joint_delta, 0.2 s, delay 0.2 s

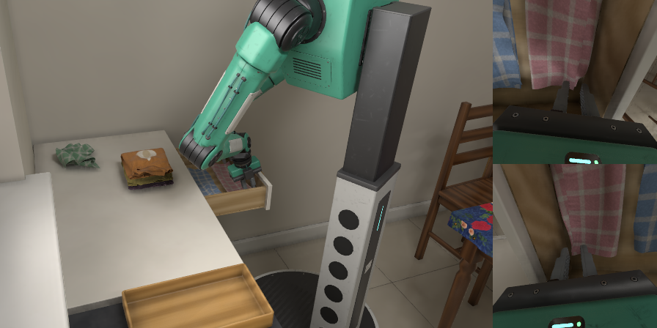R joints 46 15 -96 54 58 -69 -98, 525 -173 695, -14 -24 -96, 48 83 -28, 20. L joints 25 14 -83 78 42 -60 35, 319 -47 694, -16 -24 -96, -49 -82 28, 20. Torso joints 837. Base. Camera -509 1197 1633, 49 -72 -49, -80 -59 7

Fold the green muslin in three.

R517534508578495477529500 L511517504561485450534500
